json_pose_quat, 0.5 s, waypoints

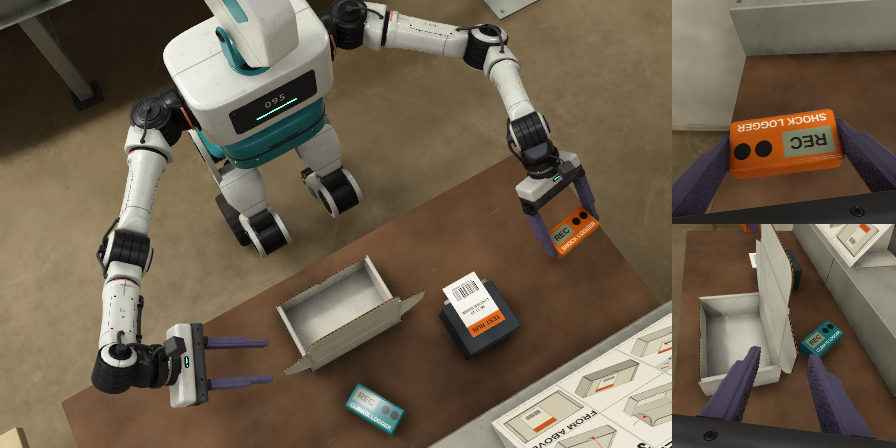R 625 -279 206, 29 73 -62, 93 -36 0, 53. L 698 393 80, 70 11 -71, 15 -99 0, 110. Base. Camera 863 -195 1330, -33 13 -93, 50 86 -5
{"right": {"position": [0.625, -0.279, 0.206], "rotation": [0.247, -0.743, -0.506, -0.361], "gripper": 0.053}, "left": {"position": [0.698, 0.393, 0.080], "rotation": [0.029, -0.922, -0.067, -0.380], "gripper": 0.110}, "base": [0.000, 0.000, 0.000]}

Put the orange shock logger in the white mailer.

{"right": {"position": [0.625, -0.280, 0.206]}, "left": {"position": [0.632, 0.218, 0.107], "rotation": [-0.002, -0.924, 0.006, -0.382], "gripper": 0.100}}
